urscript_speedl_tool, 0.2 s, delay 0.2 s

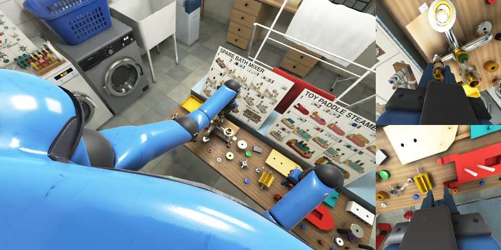R 446 738 90, 0 100 -1, 70 0 -71, 28. L 201 769 488, 0 100 0, -99 0 -15, 30. Base. Camera 868, 0 88 47, 100 0 0

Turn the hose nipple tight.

speedl(in_tool([0.000, 0.000, 0.000, 0.00, 0.00, 0.00]), a=5) # right
rq_move(118) # right
speedl(in_tool([0.000, 0.000, 0.000, 0.00, 0.00, 0.00]), a=5) # left
rq_move(141) # left
set_base([0.000, 0.000, 0.00])
